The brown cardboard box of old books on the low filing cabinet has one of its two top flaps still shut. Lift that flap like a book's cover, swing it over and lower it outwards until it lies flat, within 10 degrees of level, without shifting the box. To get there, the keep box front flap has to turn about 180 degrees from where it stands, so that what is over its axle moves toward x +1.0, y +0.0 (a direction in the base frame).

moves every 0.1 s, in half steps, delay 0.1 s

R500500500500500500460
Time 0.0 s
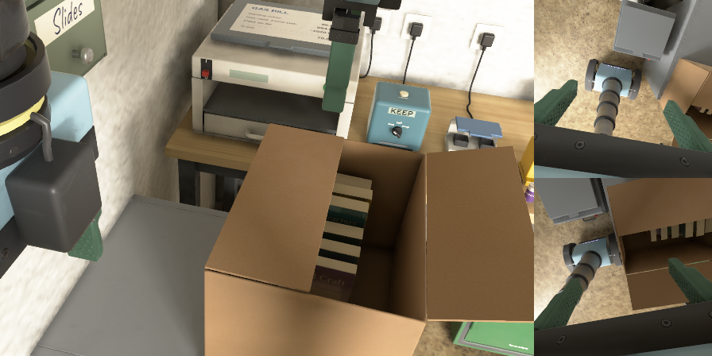C538 R522565374500600500520500598110e589530402 L471562291500600499519501598110e490521221

R503504505500502500460
R511512514501506498460
R521524525501512496465
R531534538502520494500e521546515
R534536543503526497500e530554514
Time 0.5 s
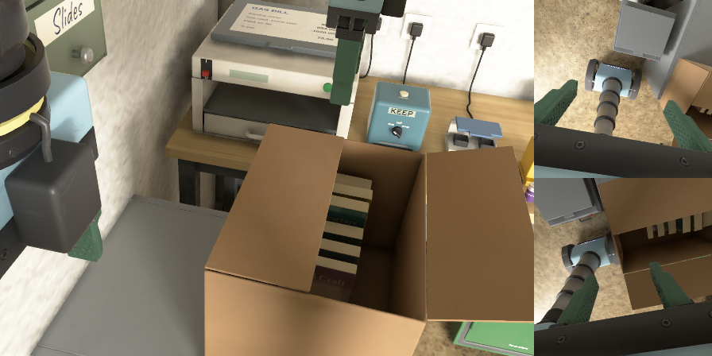C538 R526568378502600500526499596060e591534403 L471562291500600499519501598110e490521221

R534536541501532498500e526570516
R528532533500530500500e519574515
R516522521500522503500e507562511
R507514511500514503500e503536505
R505514507500512503500e522496495
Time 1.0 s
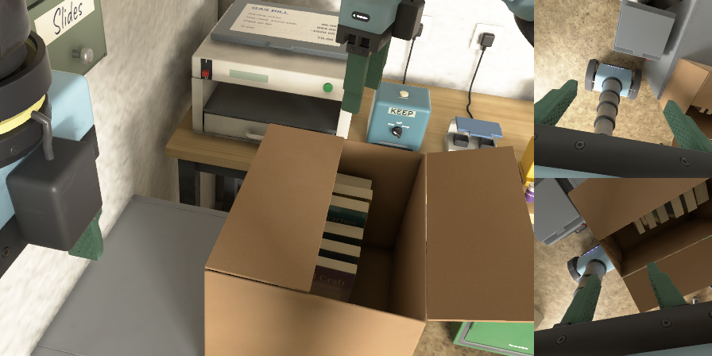C538 R533576387501600500549499587060e596552407 L471562291500600499519501598110e490521221

R508514509499514504500e545460483
R512520517498520509500e568442470
R514530524497526513500e580444462
R516538528496530517500
R514542527494530521500
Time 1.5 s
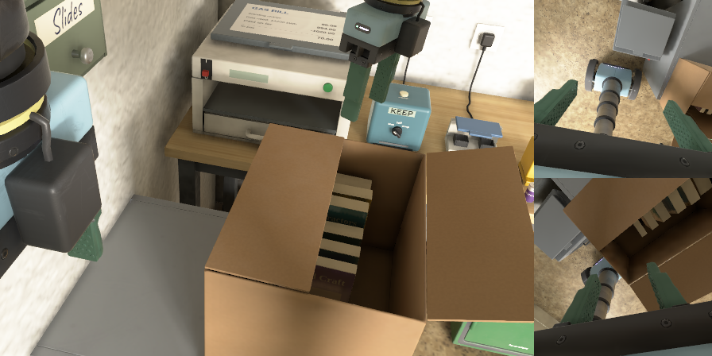C538 R535583391494600499565505576060e610543402 L471562291500600499519501598110e490521221

R513544529492530522500
R512548530492528522500
R510550532494526523500
R510554532494526523500
R509554530493526525500
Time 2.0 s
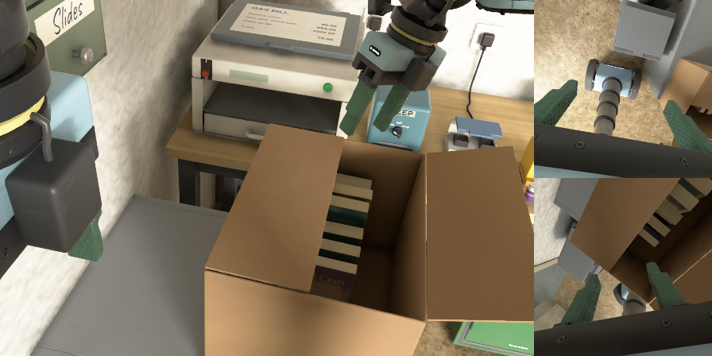C538 R539596400472596497579525555060e627540391 L471562291500600499519501598110e490521221

R507554529490524525500
R507556529490524525500
R504556529490524525500
R504554527490524525500
R503554525490522525500
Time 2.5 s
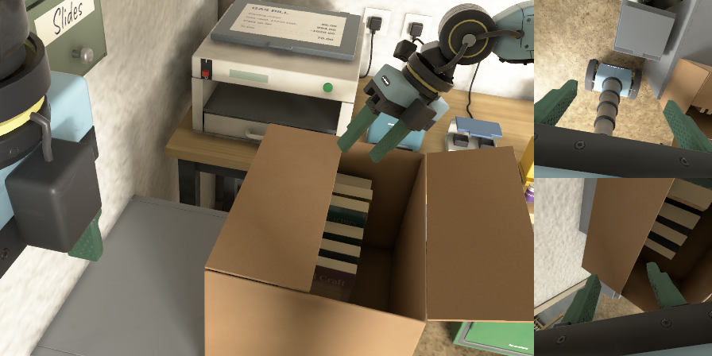C538 R541611408449586497581549533060e636544385 L471562291500600499519501598110e490521221

R501554524487522526500
R498552522486522527500
R498550519484522526500
R495548516484522526500
R491546514484520526500
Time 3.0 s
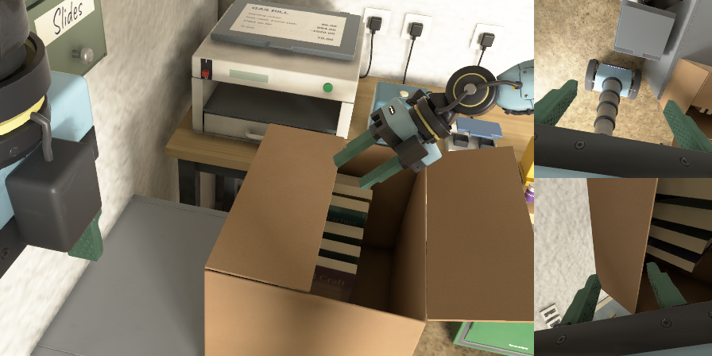C538 R541625414429570500570571508060e641556384 L471562291500600499519501598110e490521221

R490544510484520523500
R491536505485516519500
R490526502487512516500
R493516499492508509500
R497506500497504503500
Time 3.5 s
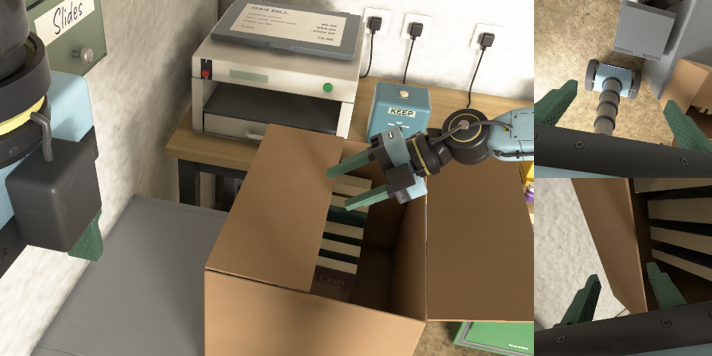C538 R538635416417556504555583488060e643574381 L471562291500600499519501598110e490521221

hold
hold
R492506504
R481516505
R470526509
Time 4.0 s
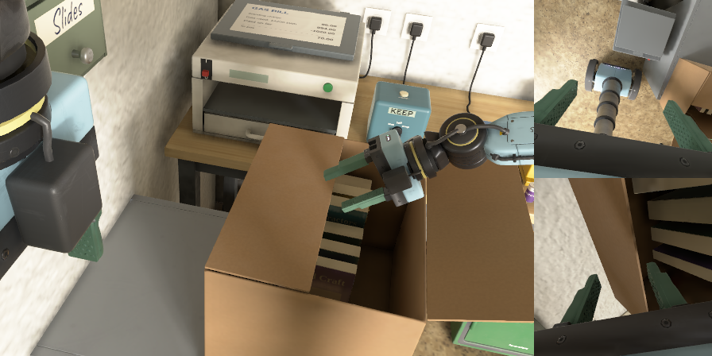C538 R537637417417555504554583487060e642576381 L471562291500600499519501598110e490521221

R466530511
R463526511
R464520509
R468502508
R476482504
